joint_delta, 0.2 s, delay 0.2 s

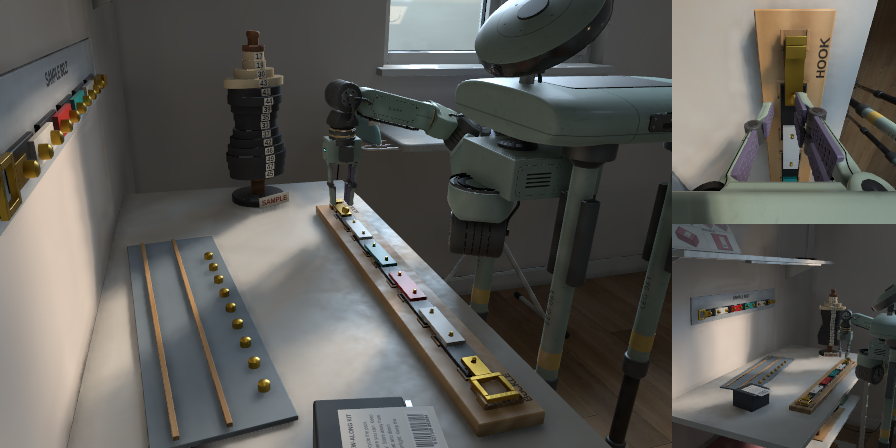R joints 118 109 -61 118 -59 105 100, 439 -286 81, 0 0 -100, -100 0 0, 27. Torso joints 448. Base. Camera 809 947 514, -26 -89 -37, -96 27 2

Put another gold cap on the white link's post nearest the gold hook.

R345531458434491482582500 T499 B500500500
